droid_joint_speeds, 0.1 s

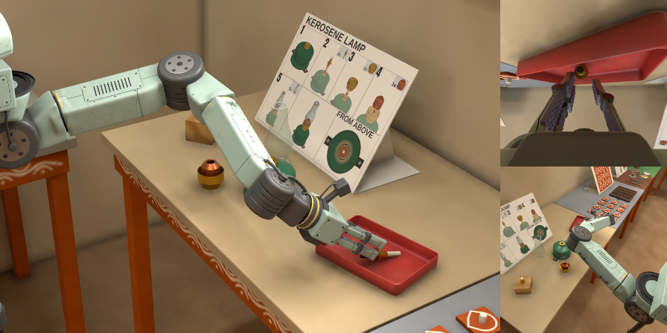R joints 9 102 103 93 135 77 -98, 742 -496 50, 79 -21 -57, 26 97 0, 30. Torso joints 564. Camera -151 -1477 959, 47 73 -50, 85 -53 1

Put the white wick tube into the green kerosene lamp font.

[0.00, 0.00, 0.00, 0.00, 0.00, 0.00, 0.00, 0.75, 0.000]
